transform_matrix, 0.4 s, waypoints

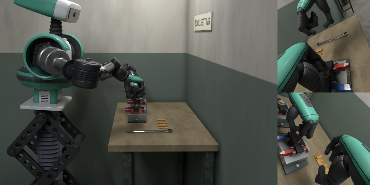R 404 -13 138, 20 16 -97, 75 61 26, 17, tips 17 24 106, 17 70 108, 7 43 74, -10 40 66, -22 39 59. L 401 94 90, 3 -30 -95, -34 89 -30, 0, tips 21 -44 80, 17 -49 125, 6 -44 75, -10 -40 66, -23 -39 60. Base. Camera 374 -1639 442, 3 98 -17, 100 -3 0
right matrix: -0.631 0.749 0.200 0.404 0.775 0.611 0.161 -0.013 -0.002 0.257 -0.967 0.138; gripper: 0.017; thumb: 0.017 0.024 0.106; index: 0.017 0.070 0.108; middle: 0.007 0.043 0.074; ring: -0.010 0.040 0.066; little: -0.022 0.039 0.059
left matrix: -0.940 -0.341 0.033 0.401 -0.334 0.893 -0.303 0.094 0.074 -0.295 -0.953 0.090; gripper: 0.000; thumb: 0.021 -0.044 0.080; index: 0.017 -0.049 0.125; middle: 0.006 -0.044 0.075; ring: -0.010 -0.040 0.066; little: -0.023 -0.039 0.060
base: 0.000 0.000 0.000

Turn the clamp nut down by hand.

right matrix: -0.631 0.749 0.200 0.405 0.776 0.611 0.160 -0.013 -0.002 0.256 -0.967 0.138; ring: -0.010 0.040 0.065; little: -0.021 0.039 0.060
left matrix: -0.940 -0.341 0.031 0.400 -0.334 0.893 -0.300 0.096 0.074 -0.293 -0.953 0.089; thumb: 0.021 -0.044 0.081; index: 0.018 -0.044 0.123
